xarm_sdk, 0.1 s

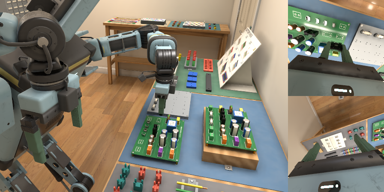R 380 -282 1118, 0 0 -100, 0 100 0, 110. L 471 201 936, -1 1 -100, -11 99 1, 33. Base. Camera 664 -590 1423, -29 83 -47, 94 33 2
right.set_servo_cartesian([380.0, -282.2, 1118.1, -180.0, 0.0, 180.0])
right.set_gripper_position(850)
left.set_servo_cartesian([471.5, 201.0, 935.7, 179.6, -0.3, -173.5])
left.set_gripper_position(257)
base.move(0.0, 0.0, 0.0)

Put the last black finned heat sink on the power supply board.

right.set_servo_cartesian([380.0, -282.2, 1118.2, -180.0, 0.1, 180.0])
left.set_servo_cartesian([468.1, 168.5, 921.7, 179.8, -0.3, -173.5])
left.set_gripper_position(213)
base.move(-0.1, 0.1, 0.0)
